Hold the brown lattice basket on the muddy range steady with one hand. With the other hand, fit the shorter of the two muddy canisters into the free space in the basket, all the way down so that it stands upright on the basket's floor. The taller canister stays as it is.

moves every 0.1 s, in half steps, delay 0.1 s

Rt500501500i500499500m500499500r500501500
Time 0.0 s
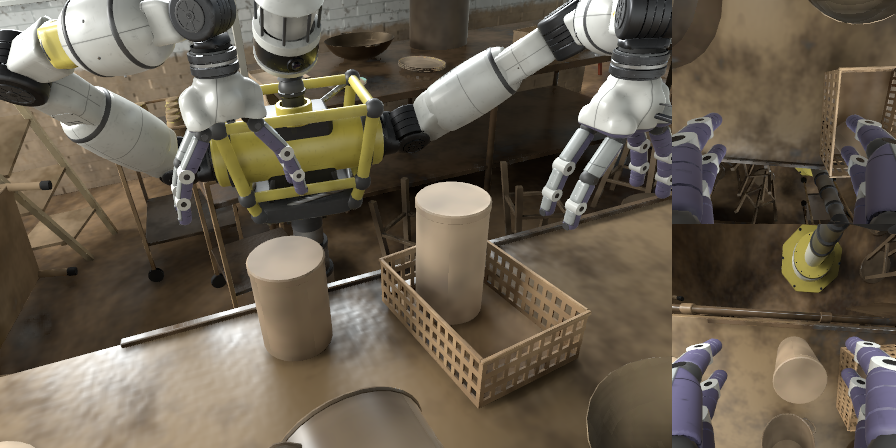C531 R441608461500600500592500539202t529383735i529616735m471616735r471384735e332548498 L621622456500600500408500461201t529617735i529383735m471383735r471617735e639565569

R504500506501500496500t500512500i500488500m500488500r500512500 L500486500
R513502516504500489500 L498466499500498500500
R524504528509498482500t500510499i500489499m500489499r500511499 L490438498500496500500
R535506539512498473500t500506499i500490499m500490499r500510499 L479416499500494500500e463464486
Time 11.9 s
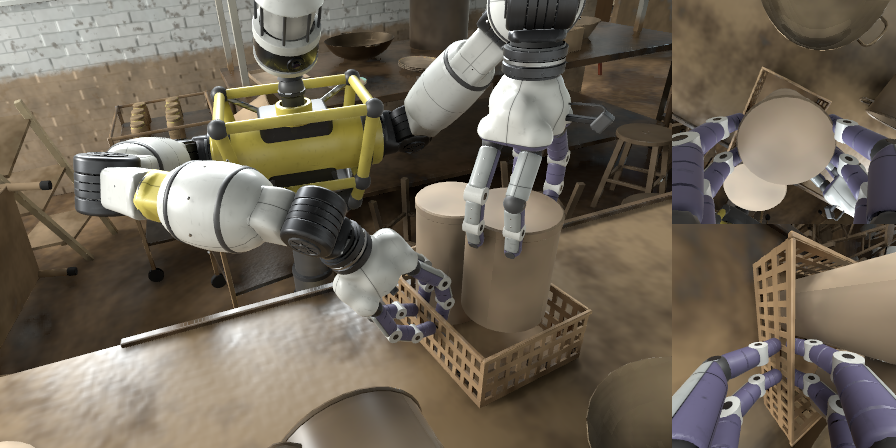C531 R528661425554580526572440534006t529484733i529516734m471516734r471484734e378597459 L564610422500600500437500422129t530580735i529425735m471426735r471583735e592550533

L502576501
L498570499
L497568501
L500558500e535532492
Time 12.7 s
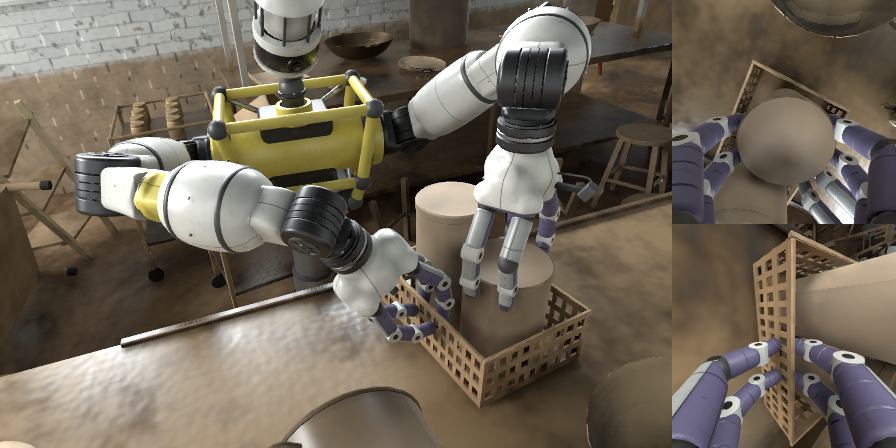C531 R528661425554580526572440534006t529484733i529516734m471516734r471484734e378597459 L564636422500600500437500422129t530580735i529425735m471426735r471583735e606562532

L501502503e502500501
hold
L500498500
Lt499483500i501530498m501530497r501466499
L500504500t500492500i500515500m500515500r500484501
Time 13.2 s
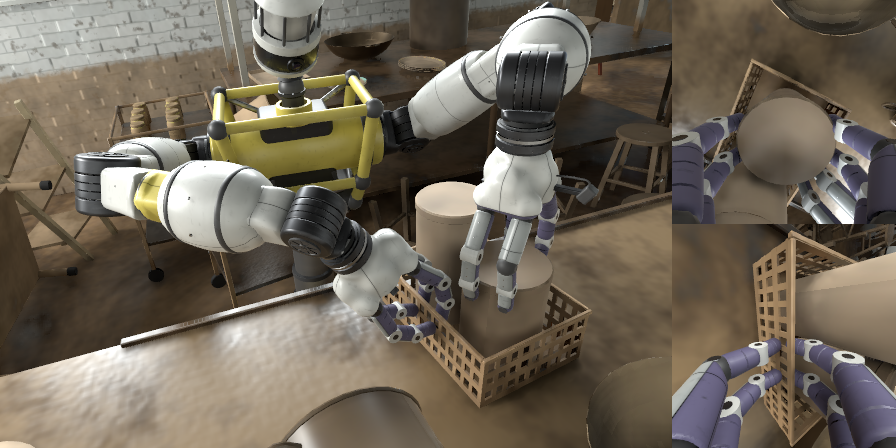C531 R528661425554580526572440534006t529484733i529516734m471516734r471484734e378597459 L564636422500600500437500422129t530580735i529425735m471426735r471583735e607562532

Lt500501500i500499500m500500501r500501500
Lt500502500i500498500m500498500r500502500
Lt500504500i500496500m500496500r500504500
Lt500510500i500486500m500485499r500511500
Lt500517500i500477500m500476499r500519500
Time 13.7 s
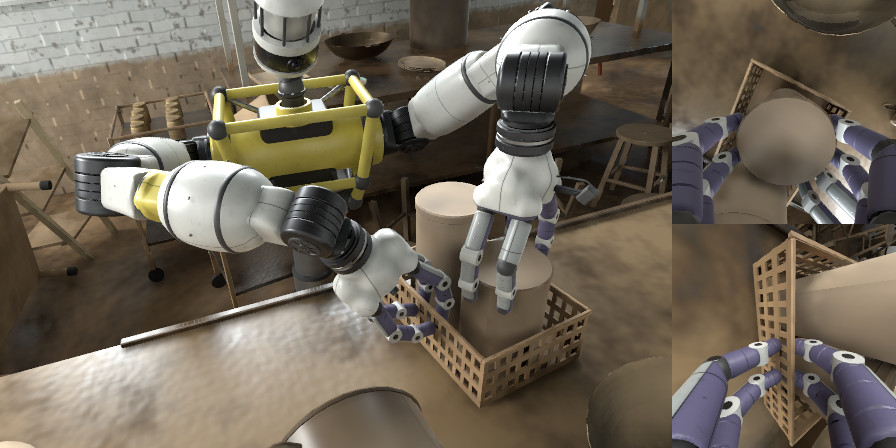C531 R528661425554580526572440534006t529484733i529516734m471516734r471484734e378597459 L564637422500600500437500422136t530584735i529422735m471423735r471587735e607562532

Lt500512500i500484500m500483500r500512500
Lt500505500m500493500r500501500
Li500501500r500494500
Rr500507498 Lt500498500
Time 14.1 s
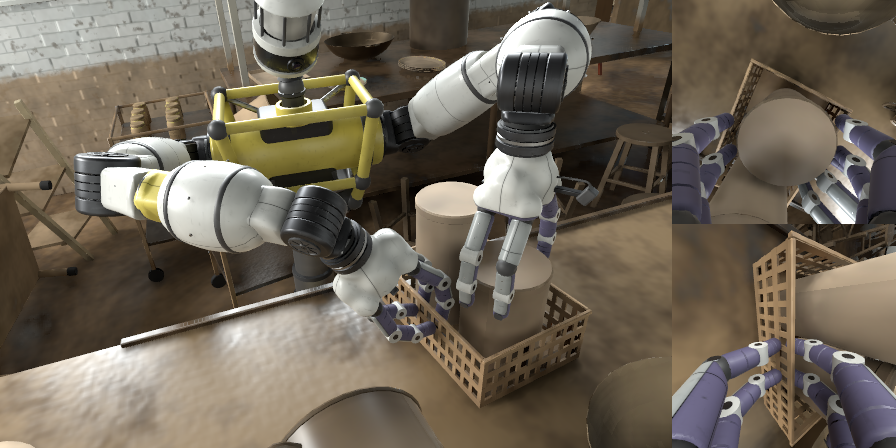C531 R528661425554580526572440534006t529484733i529516734m471516734r471484734e378597459 L564637422500600500437500422168t530597735i529404735m471404735r471599735e607562532

Rt500501500i500496499m500496499r500503499 L500490500
Rt500499500i500501500m500501500r500499500 L500478500
Rt500498500i500502500m500502500r500497500 L500464500r500499500
R500502500t500495500i500504500m500504500r500495500 L499456502
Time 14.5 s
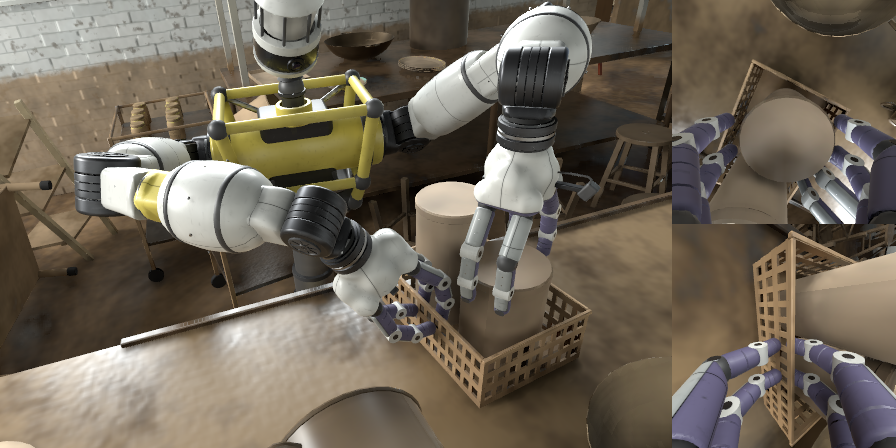C531 R528661425554580526572440535008t529483733i529517735m471517735r471483734e378597459 L564634422500600500437500422165t530596735i529404735m471404735r471596735e606562532

Rt500487501i500514500m500513500r500487500 L500448506
Rt500486501i500516500m500515500r500486500 L500434513
R498488499t500490501i500512500m500512500 L497426525e485470518
R498472499i500505500m500505500 L496422535e486464527
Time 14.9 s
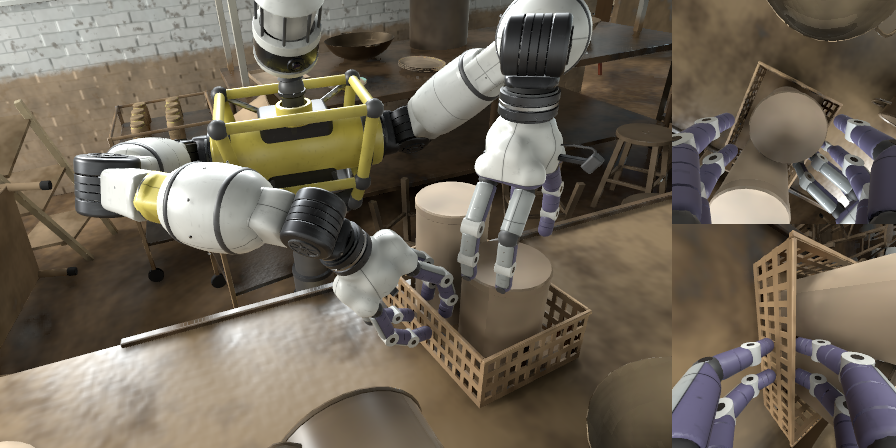C531 R528661425555580526572440535035t529470734i529530735m471529734r471470734e378598459 L564622424500600500437499422165t530596735i529404735m471404735r471596735e604559533

R496456499r500499500 L493424547
R496450500 L494426551
R485442494 L495430554
R471430485 L495432554
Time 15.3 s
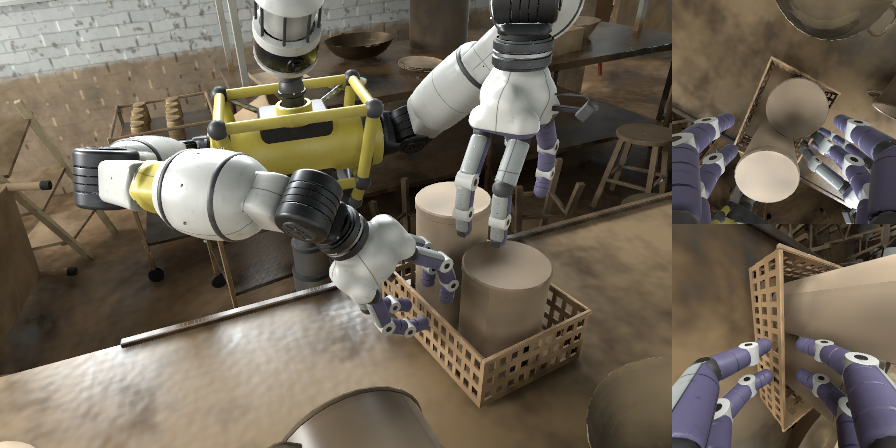C531 R527652425555580526572439535039t529468735i529532735m471532735r471468734e378595460 L563606433500600499437499422165t530596735i529404735m471404735r471596735e603552540

R452420474 L494432551
R438418471 L493438547e491474529
R433424468 L494452538
R433428467 L496464528
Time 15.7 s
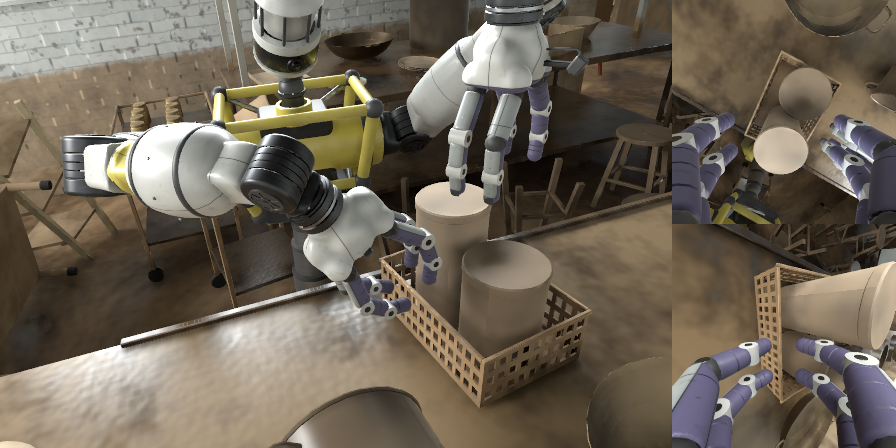C531 R516636420555580526572439535039t529468735i529532735m471532735r471468734e374589462 L562593443500600499437499422165t530596735i529404735m471404735r471596735e604547548

R447438471 L498478516
R461454479 L500490506
R477474487
R489490494
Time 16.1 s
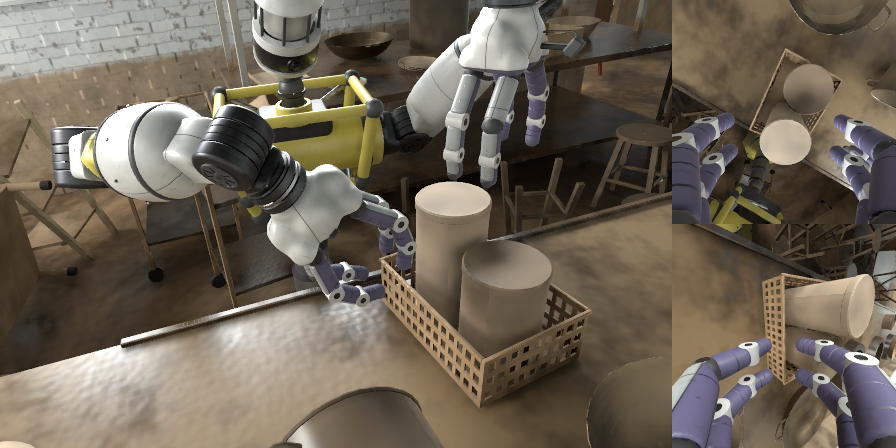C531 R506624415555579526571439535039t529468735i529532735m471532735r471468734e370585464 L562589447500600499437499422165t530596735i529404735m471404735r471596735e604545550

hold
hold
hold
hold
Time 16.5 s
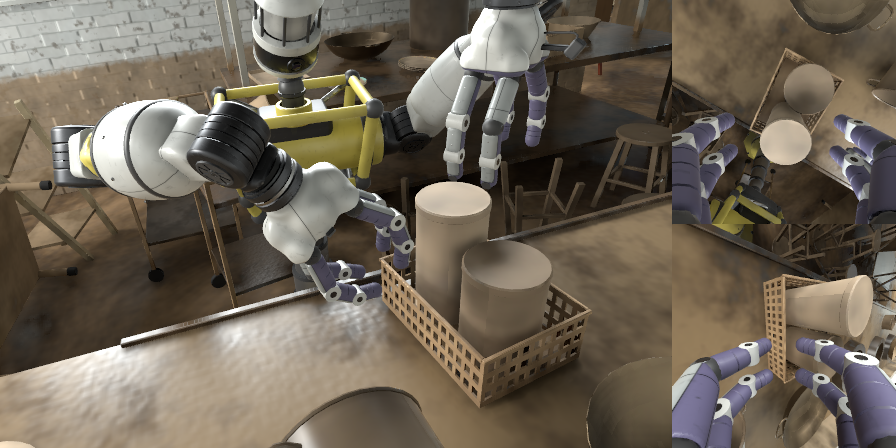C531 R505623414555580526572439535039t529468735i529532735m471532735r471468734e370585464 L562589447500600500437500422165t530596735i529404735m471404735r471596735e603545550

hold
hold
hold
hold
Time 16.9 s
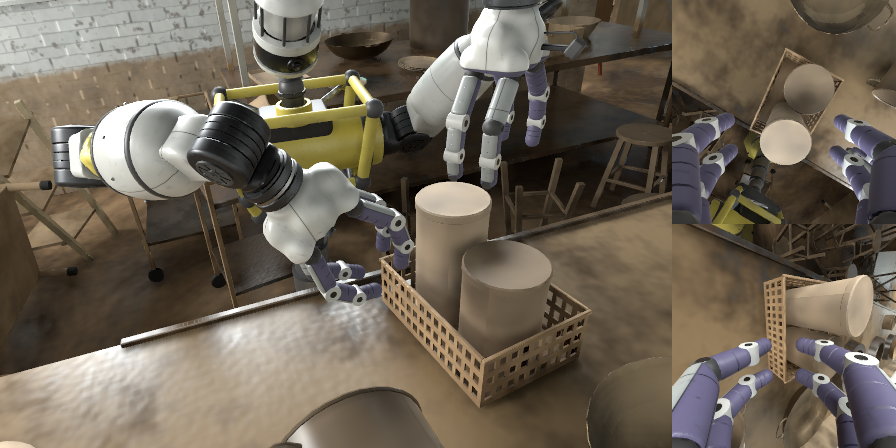C531 R505623414555580526572439535039t529468735i529532735m471532735r471468734e370585464 L562589446500600500437500422165t530596735i529404735m471404735r471596735e603545550

hold
hold
hold
hold
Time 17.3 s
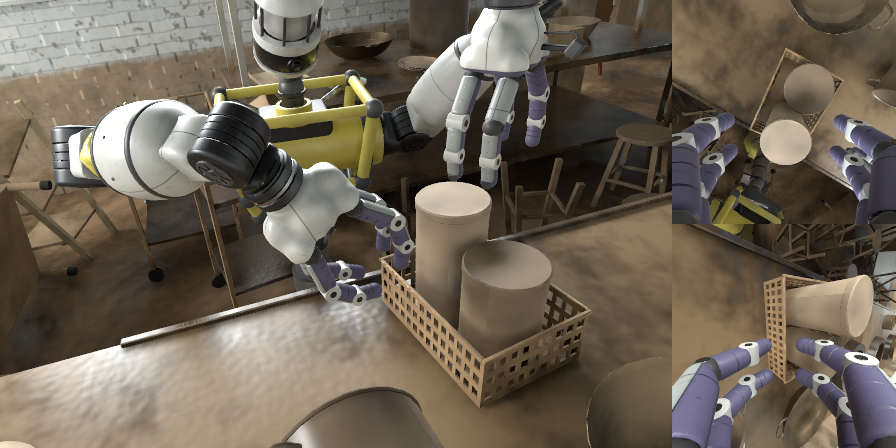C531 R505623414555580526572439535039t529468735i529532735m471532735r471468734e370585464 L562589446500600500437500422165t530596735i529404735m471404735r471596735e603545550

done
